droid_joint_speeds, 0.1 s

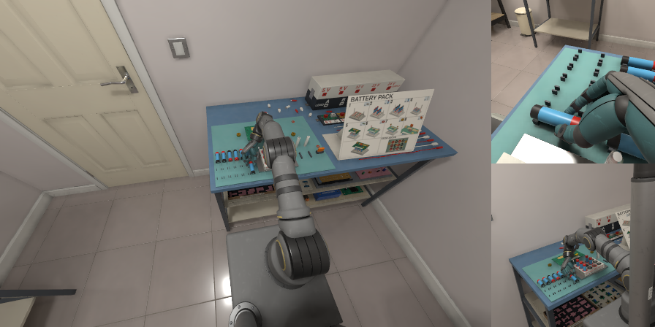R joints 1 66 -8 50 -146 -103 96, 470 36 27, -66 -12 -74, 0 99 -16, 7, tips 13 25 104, 13 51 106, 6 37 58. Torso joints 487. Base. Camera 14 145 652, 60 -11 -80, -18 -98 0

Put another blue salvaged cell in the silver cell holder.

[-0.04, -1.14, -0.07, 1.25, -0.03, 0.73, -0.71, 1.00, 0.000, 0.000, 0.000, 0.000, 0.000, 0.000, 0.000, 0.000, 0.000, 0.000, 0.000, 0.000, 0.00]
